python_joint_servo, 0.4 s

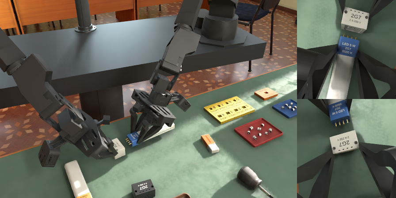R joints 39 47 86 47 40 83, 414 -60 24, -10 53 -84, 98 18 0, 44. L joints 48 45 87 -147 -25 -60, 402 21 27, 11 -47 -88, -98 -17 -3, 31. Camera 921 -140 514, -78 29 -56, 35 94 -1
right.servo_j([0.679, 0.826, 1.496, 0.829, 0.701, 1.446])
right.gripper.move(0.044)
left.servo_j([0.836, 0.793, 1.522, -2.561, -0.440, -1.051])
left.gripper.move(0.031)

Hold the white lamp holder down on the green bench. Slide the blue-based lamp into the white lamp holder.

right.gripper.move(0.039)
left.servo_j([0.853, 0.824, 1.487, -2.568, -0.440, -1.011])
left.gripper.move(0.026)
